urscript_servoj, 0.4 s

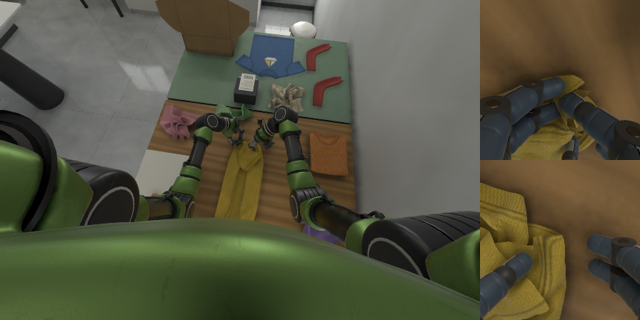R joints -14 13 78 43 -99 82, 492 -30 25, -3 6 -100, 44 -89 -6, 46, tips 0 -32 145, 12 31 146, -12 31 147. L joints -3 1 90 45 -60 140, 508 79 27, -6 -35 -94, 79 -59 16, 0, tips 0 6 145, 12 -4 147, -12 -5 146. Torso joints 672. Base. Camera 88 9 871, 35 5 -93, 15 -99 0
servoj([-0.2519, 0.2203, 1.3695, 0.7505, -1.7267, 1.4289]) # right
rq_move(163) # right
set_thumb([0.000, -0.032, 0.145]) # right
set_index([0.012, 0.031, 0.146]) # right
set_middle([-0.012, 0.031, 0.147]) # right
servoj([-0.0603, 0.0120, 1.5707, 0.7832, -1.0548, 2.4423]) # left
rq_move(255) # left
set_thumb([0.000, 0.006, 0.145]) # left
set_index([0.012, -0.004, 0.147]) # left
set_middle([-0.012, -0.005, 0.146]) # left
set_torso([0.672])
set_base([0.000, 0.000, 0.0000])

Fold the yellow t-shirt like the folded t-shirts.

servoj([-0.2517, 0.2210, 1.3447, 0.7483, -1.7072, 1.4106]) # right
set_thumb([0.000, -0.032, 0.146]) # right
servoj([-0.0601, 0.0128, 1.5692, 0.7839, -1.0548, 2.4421]) # left
set_thumb([0.000, -0.023, 0.125]) # left
set_index([0.012, 0.021, 0.132]) # left
set_middle([-0.012, 0.018, 0.133]) # left
